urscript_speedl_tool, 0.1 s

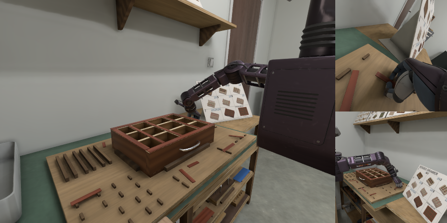R 146 305 902, -12 98 13, 73 0 68, 3, tips 15 27 91, 15 48 92, 5 37 62, -8 33 55, -18 33 50. Base. Camera 322, 0 25 97, 100 0 0

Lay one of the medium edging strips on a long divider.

speedl(in_tool([0.000, 0.000, 0.000, 0.00, 0.00, 0.00]), a=5)
rq_move(253)
set_thumb([0.000, 0.014, -0.014])
set_index([-0.004, -0.007, -0.012])
set_middle([0.000, -0.001, -0.012])
set_ring([0.000, 0.009, -0.005])
set_little([0.000, 0.000, 0.000])
set_base([0.000, 0.000, 0.00])
